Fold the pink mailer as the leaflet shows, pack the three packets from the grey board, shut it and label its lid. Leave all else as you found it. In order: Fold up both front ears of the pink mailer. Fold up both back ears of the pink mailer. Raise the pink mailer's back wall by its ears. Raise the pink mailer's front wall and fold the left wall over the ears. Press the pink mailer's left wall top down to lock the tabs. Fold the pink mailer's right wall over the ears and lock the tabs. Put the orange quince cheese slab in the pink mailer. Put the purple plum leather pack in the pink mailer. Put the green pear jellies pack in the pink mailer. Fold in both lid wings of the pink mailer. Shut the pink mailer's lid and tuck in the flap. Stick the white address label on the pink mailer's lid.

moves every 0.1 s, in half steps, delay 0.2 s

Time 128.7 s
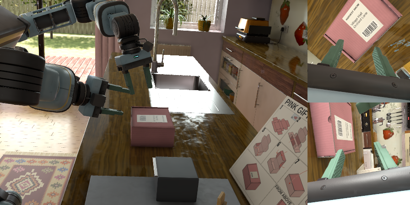C519 R486584495583528549524404514060e442541397 L498582524530595491418520446061e437522590

hold
hold
hold
hold
hold
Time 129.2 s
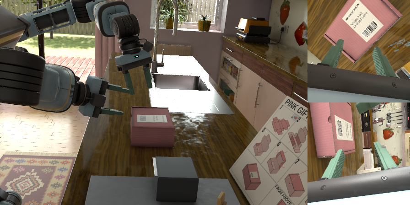C519 R486584495583528549524404514060e442541397 L498582524529595491418520446061e437522590

done
